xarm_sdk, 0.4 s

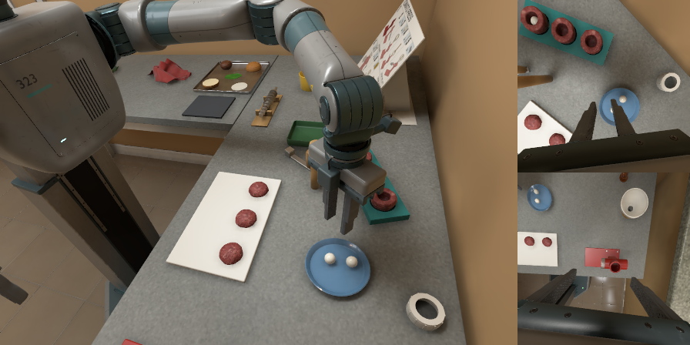R 463 -409 1181, 0 0 -100, 0 -100 0, 128. L 710 22 945, 0 1 -100, 84 -55 -1, 35. Base. Camera 760 -346 1420, -37 64 -67, 91 40 -12
right.set_servo_cartesian([462.7, -408.6, 1181.5, -179.9, 0.1, 0.0])
right.set_gripper_position(850)
left.set_servo_cartesian([710.3, 22.2, 945.3, -179.7, -0.1, 56.8])
left.set_gripper_position(230)
base.move(0.0, 0.0, 0.0)

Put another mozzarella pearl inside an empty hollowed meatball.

right.set_servo_cartesian([462.6, -408.4, 1181.6, -180.0, 0.1, 0.0])
left.set_servo_cartesian([709.0, -25.3, 915.5, -179.9, 0.2, 52.3])
base.move(0.0, -0.2, 0.0)
